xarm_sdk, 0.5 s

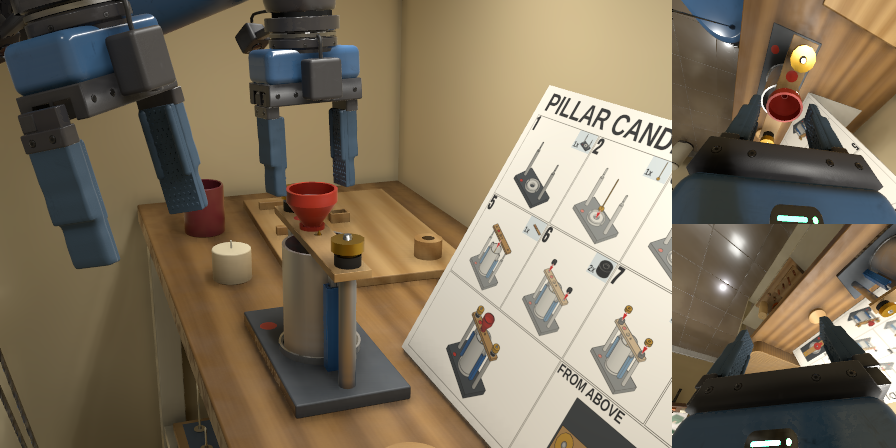R 342 -327 1082, 23 -10 -97, 49 87 3, 94. L 479 -68 1033, 3 -8 -100, 94 34 0, 62. Base. Camera 395 -861 1254, 13 94 -32, 99 -14 0
right.set_servo_cartesian([342.4, -326.6, 1082.2, 178.3, 14.2, 150.2])
right.set_gripper_position(850)
left.set_servo_cartesian([478.8, -68.4, 1033.1, 179.9, 5.1, 109.8])
left.set_gripper_position(562)
base.move(0.0, 0.0, 0.0)

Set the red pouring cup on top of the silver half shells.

right.set_servo_cartesian([342.4, -326.4, 1082.2, 178.3, 14.2, 150.2])
left.set_servo_cartesian([438.6, -40.9, 1087.2, 175.1, 11.9, 109.1])
left.set_gripper_position(725)
base.move(0.0, -0.1, 0.0)
